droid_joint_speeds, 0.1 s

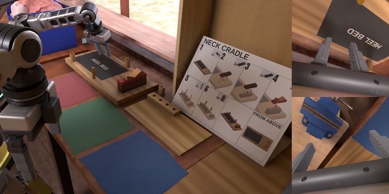R joints 140 46 -101 117 -48 98 -109, 302 -159 1156, 0 0 -100, 0 100 0, 110. L joints 89 115 -74 116 -100 94 -121, 255 571 1024, 16 28 -95, -87 49 0, 36. Torso joints 393. Base. Camera 520 -501 1517, -6 83 -56, 100 8 1

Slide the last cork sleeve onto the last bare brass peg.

[0.00, 0.00, 0.00, 0.00, 0.00, 0.00, 0.00, 0.00, -0.12, -0.46, 0.11, 0.07, -0.16, 0.05, 0.36, 0.67, 0.000, 0.000, 0.000, 0.00]
